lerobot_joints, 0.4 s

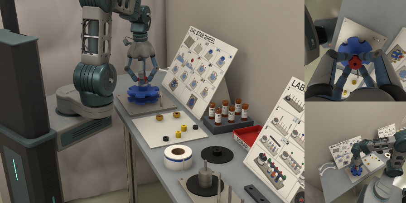R joints 98 -114 5 115 1 61 66, 350 -75 115, 0 0 -100, 64 -77 0, 36, tips 0 -27 157, 27 0 157, 0 27 157, -28 0 157. Torso joints 574. Base. Camera -757 -1177 687, 66 63 -40, 68 -73 -4
{"j1.pos": 98.0, "j2.pos": -114.2, "j3.pos": 4.6, "j4.pos": 114.5, "j5.pos": 0.6, "j6.pos": 60.9, "j7.pos": 65.9, "grip.pos": 22, "thumb_x.pos": 0.0, "thumb_y.pos": -27.4, "thumb_z.pos": 156.9, "index_x.pos": 27.3, "index_y.pos": 0.0, "index_z.pos": 156.5, "middle_x.pos": 0.0, "middle_y.pos": 27.2, "middle_z.pos": 157.4, "ring_x.pos": -27.7, "ring_y.pos": 0.0, "ring_z.pos": 157.1, "t1.pos": 574.2, "forward.pos": 0.0, "left.pos": 0.0, "turn_left.pos": 0.0}

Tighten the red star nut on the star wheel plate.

{"j1.pos": 101.1, "j2.pos": -116.2, "j3.pos": 6.2, "j4.pos": 112.4, "j5.pos": 0.3, "j6.pos": 61.5, "j7.pos": 120.0, "grip.pos": 13, "thumb_x.pos": 0.0, "thumb_y.pos": -18.9, "thumb_z.pos": 153.8, "index_x.pos": 17.5, "index_y.pos": 0.0, "index_z.pos": 152.6, "middle_x.pos": 0.0, "middle_y.pos": 13.0, "middle_z.pos": 151.5, "ring_x.pos": -15.3, "ring_y.pos": 0.0, "ring_z.pos": 152.3, "t1.pos": 574.3, "forward.pos": 0.0, "left.pos": 0.0, "turn_left.pos": 0.0}
